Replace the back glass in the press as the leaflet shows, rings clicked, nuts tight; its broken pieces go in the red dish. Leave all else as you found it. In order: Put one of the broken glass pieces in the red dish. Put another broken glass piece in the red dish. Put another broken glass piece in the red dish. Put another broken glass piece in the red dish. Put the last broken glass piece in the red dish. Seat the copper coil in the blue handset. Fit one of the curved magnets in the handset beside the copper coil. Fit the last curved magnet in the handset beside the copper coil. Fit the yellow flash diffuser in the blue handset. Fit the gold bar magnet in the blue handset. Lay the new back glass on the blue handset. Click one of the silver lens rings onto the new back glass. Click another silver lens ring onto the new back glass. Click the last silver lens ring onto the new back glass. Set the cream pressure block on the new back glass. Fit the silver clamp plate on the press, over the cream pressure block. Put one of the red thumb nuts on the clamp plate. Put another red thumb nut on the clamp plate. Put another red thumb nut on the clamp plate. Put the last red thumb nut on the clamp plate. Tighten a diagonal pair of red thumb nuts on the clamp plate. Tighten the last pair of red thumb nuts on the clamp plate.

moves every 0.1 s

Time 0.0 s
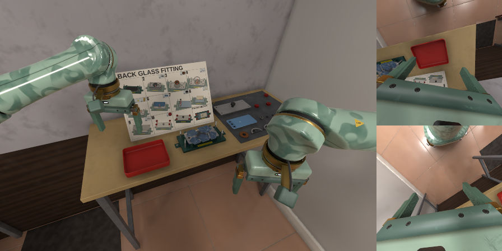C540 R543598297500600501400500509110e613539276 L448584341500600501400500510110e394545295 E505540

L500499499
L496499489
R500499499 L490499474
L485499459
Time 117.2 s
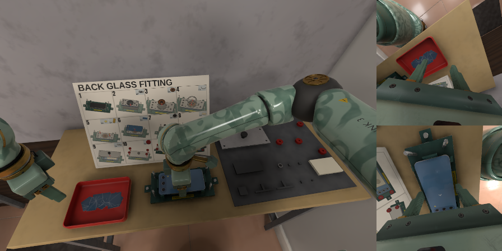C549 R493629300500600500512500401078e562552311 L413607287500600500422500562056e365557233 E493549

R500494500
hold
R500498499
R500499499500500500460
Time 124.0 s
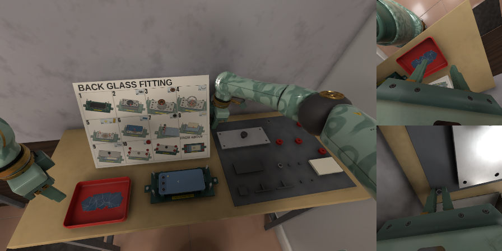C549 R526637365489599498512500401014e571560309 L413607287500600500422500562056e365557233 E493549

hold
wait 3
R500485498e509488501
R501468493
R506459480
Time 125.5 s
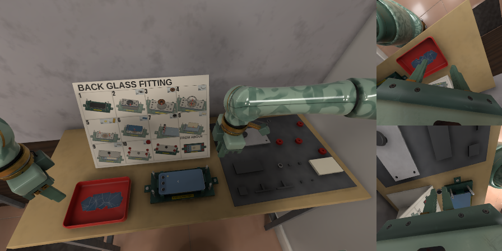C549 R523618318489599500512501401014e600545301 L413607287500600500422500562056e365557233 E493549

R445500470
R442500473
R442500474
R444499475
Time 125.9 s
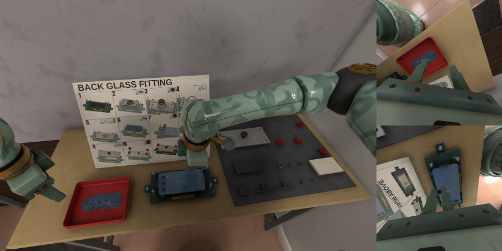C549 R497618306490599499512500401014e577546310 L413607287500600499422500562056e365557233 E493549

R446500477
R454507481
R466514485
R482519492
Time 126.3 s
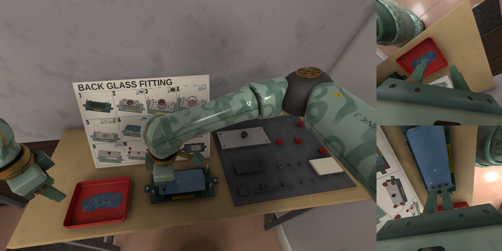C549 R479622298489599499512500401014e556549312 L413607287500600500422500562056e365557233 E493549

R495521497
R501514500
R501504500500500500500
hold
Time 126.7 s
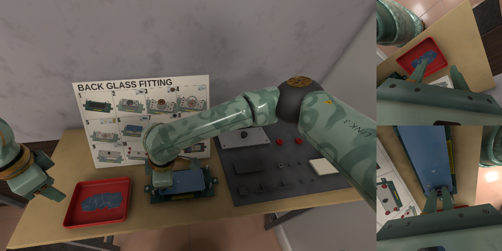C549 R479627298489599498512500401014e554553311 L413607287500600500422500562056e365557233 E493549

hold
hold
R501500500
hold
hold
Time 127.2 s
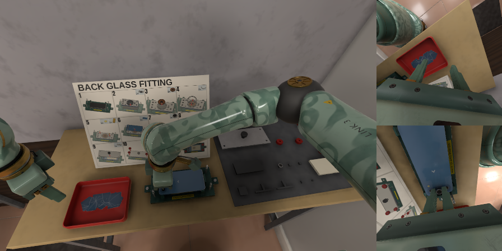C549 R479627298489599499512500401014e555553311 L413607287500600500422500562056e365557233 E493549

R500501501
R501503501
R501504500
R500504500
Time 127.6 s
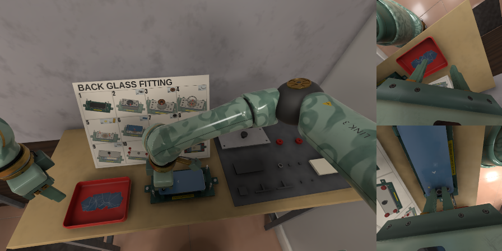C549 R479628298489599498512500401014e555554311 L413607287500600500422500562056e365557233 E493549

hold
hold
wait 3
R500500499500500500493
R500499499500500500493
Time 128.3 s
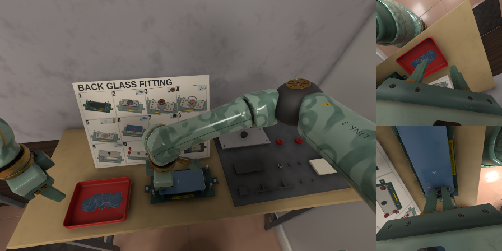C549 R479629298489599499512500401014e555554311 L413607287500600500422500562056e365557233 E493549

R500499499500500500493
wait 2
R500501500
hold
R500500500500500500510
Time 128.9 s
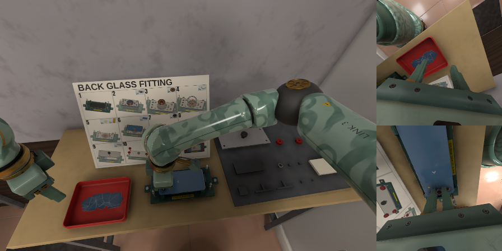C549 R479629298489599499512500401013e555554311 L413607287500600500422500562056e365557233 E493549

R500500500500500500505
hold
R500500499
R500500499500500499500
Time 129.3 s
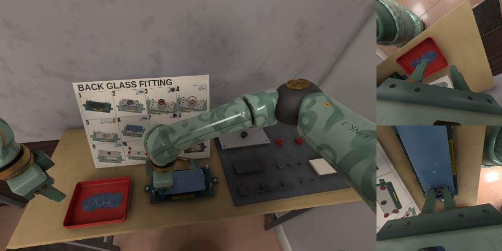C549 R479629298490599499512500401018e554554311 L413607287500600500422500562056e365557233 E493549

R500496499501500494500
R500493500502500490500
R500494500501500493500
R500498499500500497500
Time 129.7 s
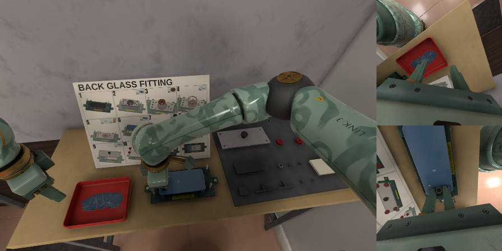C549 R479627298500600500512500401018e549550311 L413607287500600500422500562056e365557233 E493549

hold
hold
R500499500500500500482
hold
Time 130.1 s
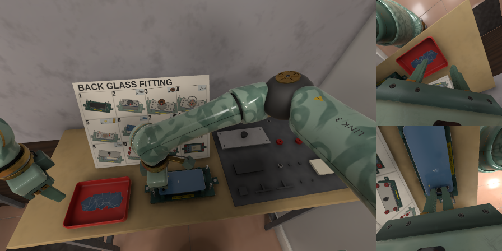C549 R479627298500600500512500401000e548550311 L413607287500600500422500562056e365557233 E493549

hold
hold
hold
R500502500
R500504500
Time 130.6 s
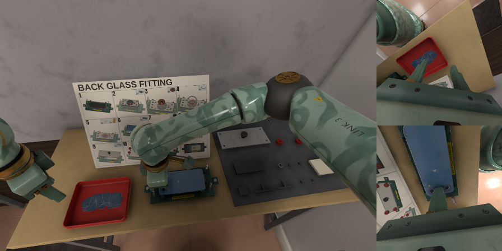C549 R479627298500600500512500401000e548550311 L413607287500600500422500562056e365557233 E493549

R500505500
R500505500
R500507500
R500509500
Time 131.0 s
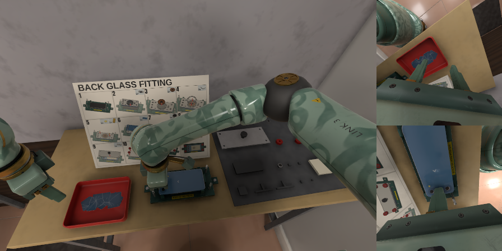C549 R478628299500600500512500401000e547551311 L413607287500600500422500562056e364557234 E493549

hold
hold
R500506500
R500503500
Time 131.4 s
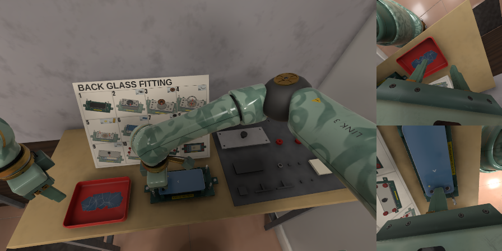C549 R478628298500600500512500401000e547551311 L413607287500600500422500562056e365557234 E493549

R500502499
hold
hold
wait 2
R500497499500500500530
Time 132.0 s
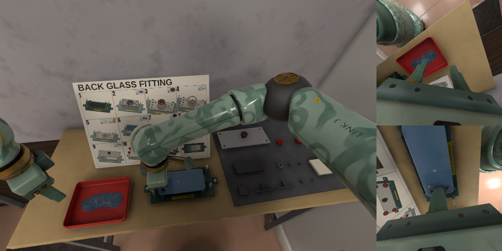C549 R479628298500600500512500401000e547551311 L413607287500600500422500562056e365557233 E493549

R500492498
R500493499
hold
R500499500
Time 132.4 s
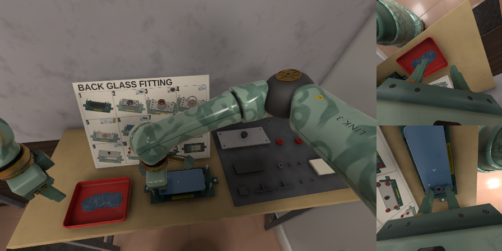C549 R479626298500600500512500401030e547549311 L413607287500600500422500562056e365557233 E493549

hold
hold
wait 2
R500503500500500501491
R499507501
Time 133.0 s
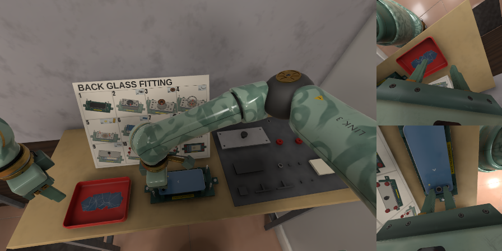C549 R478627298500600500512500401021e548550311 L413607287500600500422500562056e365557233 E493549

R500508501
R500507500
hold
hold
hold
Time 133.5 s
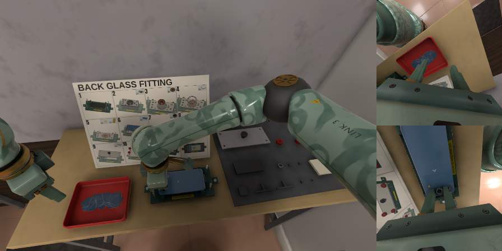C549 R478629298500600500512500401021e548552310 L413607287500600500422500562056e365557233 E493549

hold
R501501500500500500497
hold
R500501499500500500497
hold
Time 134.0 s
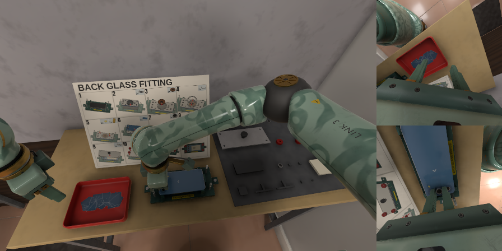C549 R478629298499600501512501401015e548552310 L413607287500600500422500562056e365557233 E493549

R500501499500500500497
hold
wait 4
R500499500
R500497500
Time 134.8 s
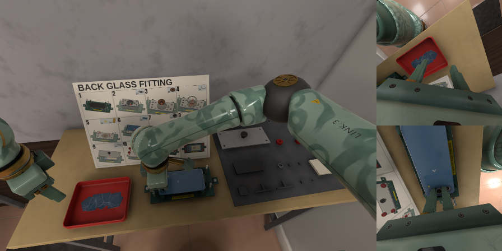C549 R478629298500600500512501401014e547551310 L413607287500600500422500562056e365557233 E493549

R500497499
R499499499
R499501499
R500503499
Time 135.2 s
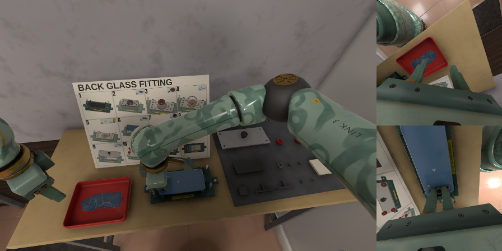C549 R478628298500600501512501401014e547551310 L413607287500600500422500562056e365557233 E493549

R500503499
hold
hold
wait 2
R500500500499500500493
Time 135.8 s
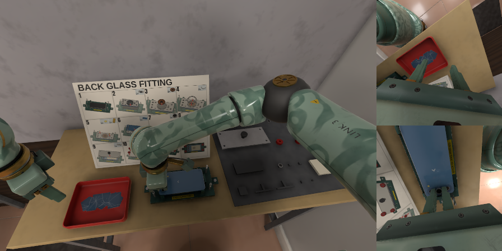C549 R478629298500600500512500401014e547552310 L413607287500600500422500562056e365557233 E493549

R500499500499500500493
R500499499500500500493
hold
R501500499
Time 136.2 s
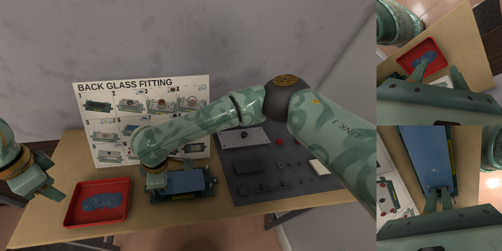C549 R478629298500600500512500401013e547551310 L413607287500600500422500562056e365557233 E493549

R501501499
hold
R500500499500500500510
R500500499500500500505
hold
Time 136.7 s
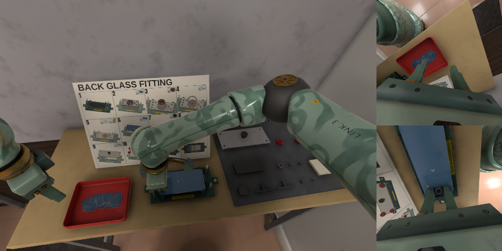C549 R478629298500600500512500401022e547552310 L413607287500600500422500562056e365557233 E493549

R500496500
R500493500
R500494500
hold
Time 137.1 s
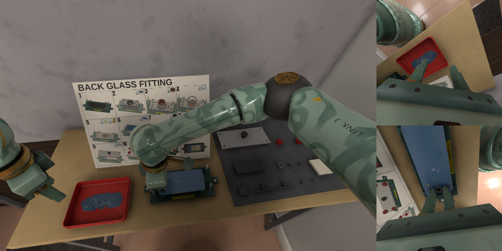C549 R478627298500600500512500401018e547550310 L413607287500600500422500562056e365557233 E493549

hold
R501500500500500500482
hold
R500499499
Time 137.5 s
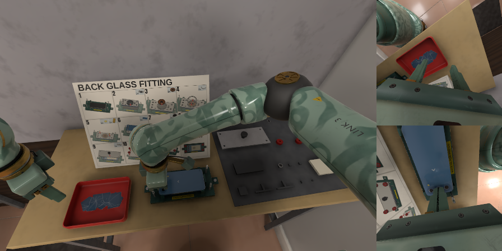C549 R478627298500600500512500401000e547550311 L413607287500600500422500562056e365557233 E493549

hold
R500500500
R501502500
R502504500
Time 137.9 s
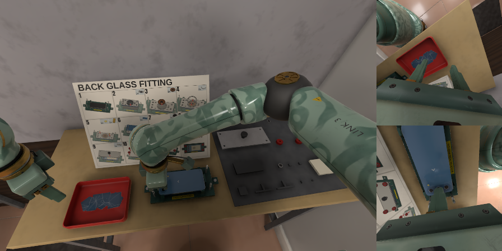C549 R478627298500600500512500401000e547550310 L413607287500600500422500562056e365557233 E493549

R501504500
R500505500
R500507500
R501509500
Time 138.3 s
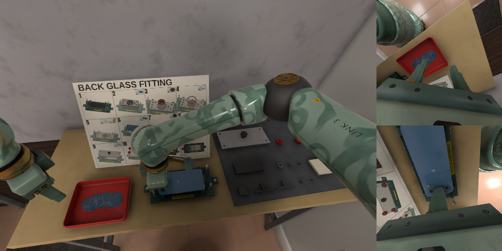C549 R478628298500600500512500401000e547551311 L413607287500600500422500562056e365557234 E493549

R501510500
R501509500
R501506499
R501503499
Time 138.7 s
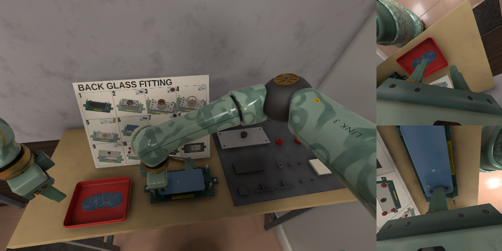C549 R478628298500600500512500401000e547551311 L413607287500600500422500562056e365557234 E493549

R500502499
hold
hold
hold
hold
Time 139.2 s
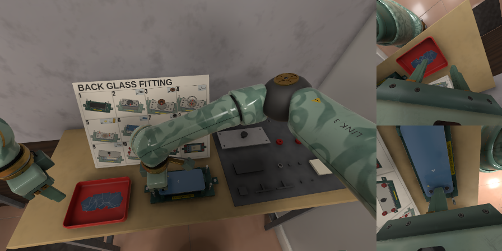C549 R478628298500600500512500401000e547551310 L413607287500600500422500562056e365557233 E493549

R505488500
R513474501500499500510
R531474505500498500508
R548482508499497500507
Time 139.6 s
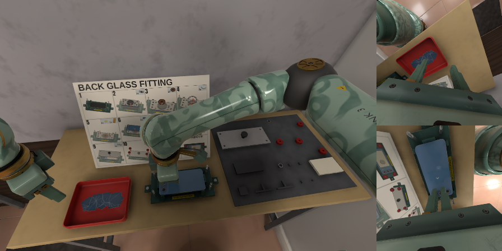C549 R488619300500600501514501401008e555545312 L413607287500600500422500562056e365557233 E493549

R558491510499497500500
R562497510500496500506
R562500510500495499500
R561500510500496499506
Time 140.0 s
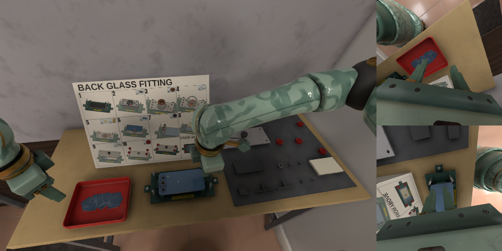C549 R515618305499600500521501402025e582542309 L413607287500600500422500562056e365557233 E493549

R561500510499496500500
R562500510499495500500
R562500510500495499500
R562500510500495499500
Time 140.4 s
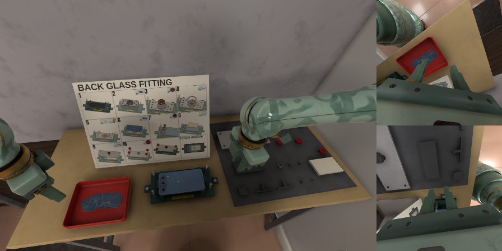C549 R542618310499600500528500404024e608542295 L413607287500600500422500562056e365557233 E493549

R562501510500495500500
R562501510500496500500
R560503511500496499500
R556507510501496499500
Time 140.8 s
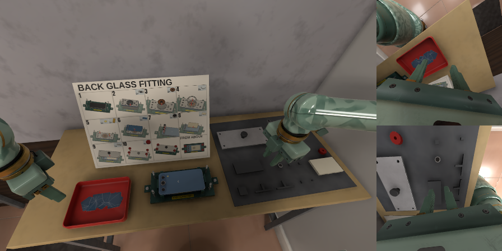C549 R566618314499600500533500406024e625542277 L413607287500600500422500562056e365557233 E493549

R545516508501497499500
R533524506500498499500
R519525503
R508521501
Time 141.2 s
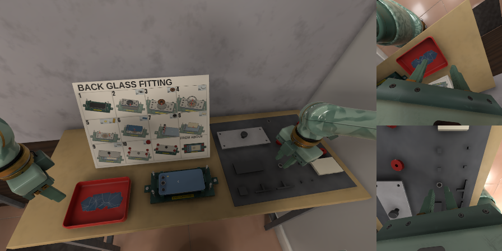C549 R581629316500600499537499407024e629544269 L413607287500600500422500562056e365557233 E493549

R502513500501500500500
hold
hold
hold
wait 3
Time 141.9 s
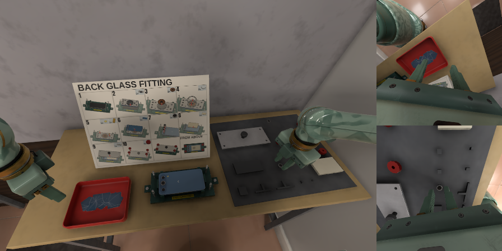C549 R581631317500600500537500407024e629546270 L413607287500600500422500562056e365557233 E493549

R500497500499520500500
R500494500499541500500
R500494500500550500500
R500496500500554500500
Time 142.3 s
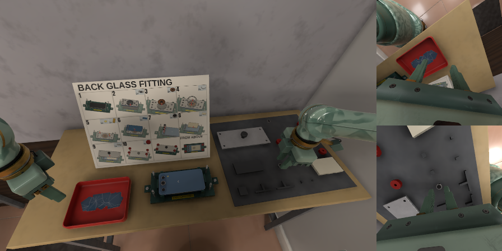C549 R581629317500600500486500401024e629545269 L413607287500600500422500562056e365557233 E493549

R500498502499555500500e498496504
R500500503499556500500
R499500505499551500500
R499500505499542500500
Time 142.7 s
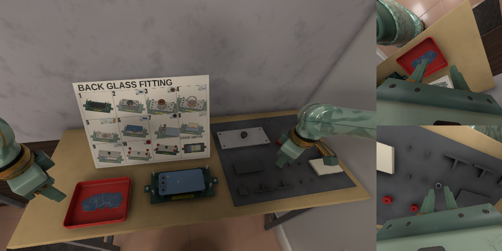C549 R581629318500600500423500436024e629544271 L413607287500600500422500562056e365557233 E493549

R500499504500525500500
R500499501500508500500
hold
hold
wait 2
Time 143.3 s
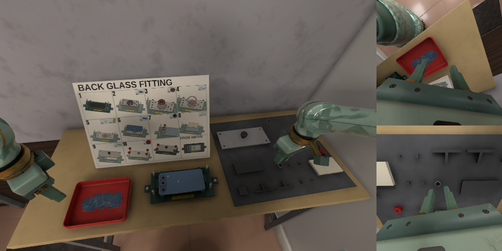C549 R581629319500600500407500463024e628544272 L413607287500600500422500562056e365557233 E493549

hold
R502508497500500500497
R503515496
R502513497
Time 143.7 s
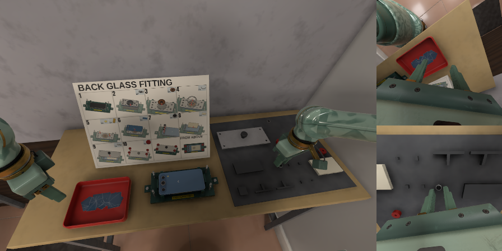C549 R582633318500600499407500463021e628546272 L413607287500600500422500562056e365557233 E493549

R501508499
hold
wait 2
R500500500
R500500500500500500497
